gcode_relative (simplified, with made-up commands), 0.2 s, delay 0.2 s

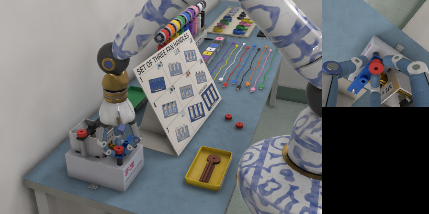R 536 76 130, 0 -1 -100, 100 8 0, 30, tips 0 -23 147, 20 12 147, -20 11 147. Base. Camera 122 797 714, 33 -81 -49, -92 -38 0

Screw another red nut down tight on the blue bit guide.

G91 G1 X-0.1 Y-0.1 Z0.2 A0.3 B0.1 C24.8 S29.9
